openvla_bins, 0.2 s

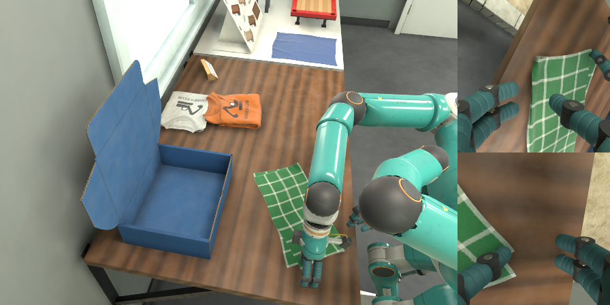R 189 290 828, -2 83 56, -8 56 -83, 44, tips 0 -32 146, 12 30 147, -12 29 147. L 338 184 883, -51 70 50, -81 -18 -56, 30, tips 0 24 145, 12 -23 146, -12 -23 146. Base. Camera 825, 1 -69 -72

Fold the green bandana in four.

127 127 128 131 145 143 86 128 128 128 128 127 128 128 128 128 128 128 128 128 128 128 61 128 128 128 128 128 128 128 128 128 128 128 128
